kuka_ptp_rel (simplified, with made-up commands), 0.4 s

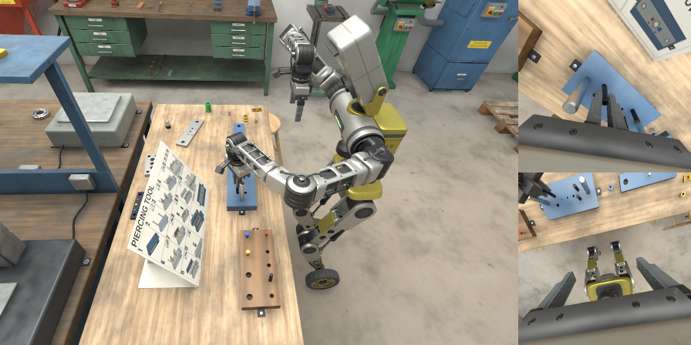R joints 128 25 -82 110 131 -99 91, 276 -45 333, 0 0 -100, 0 -100 0, 110. L joints 91 27 -93 84 92 -88 86, 497 113 95, 0 0 -100, 50 -87 0, 11. Torso joints 417. Base. Camera 507 833 921, -9 -68 -73, -100 7 5

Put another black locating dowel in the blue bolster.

L: PTP_REL {A1 -0.48, A2 0.19, A3 -0.19, A4 0.26, A5 -0.39, A6 0.46, A7 0.08}
L: GRIP(0.0)
